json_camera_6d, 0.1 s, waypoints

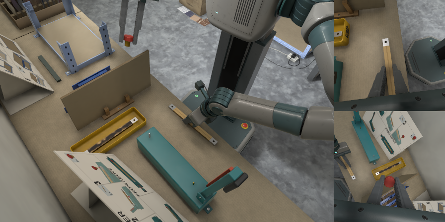R -113 -213 739, -21 85 48, -95 -8 -29, 28. L 86 33 1009, -33 24 91, 72 -56 41, 19. Base. Camera 862, 2 -57 -82
{"right": {"position": [-0.113, -0.213, 0.739], "rotation": [0.207, 0.522, -0.827, -0.955, -0.077, -0.288], "gripper": 0.028}, "left": {"position": [0.086, 0.033, 1.009], "rotation": [-0.611, -0.791, -0.016, 0.719, -0.564, 0.406], "gripper": 0.019}, "base": [0.000, 0.000, 0.000]}

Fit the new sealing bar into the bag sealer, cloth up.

{"right": {"position": [-0.114, -0.213, 0.739], "rotation": [0.205, 0.531, -0.822, -0.956, -0.071, -0.284], "gripper": 0.000}, "left": {"position": [0.086, 0.032, 1.008], "rotation": [-0.614, -0.789, -0.017, 0.716, -0.566, 0.409], "gripper": 0.000}, "base": [0.000, 0.000, 0.000]}
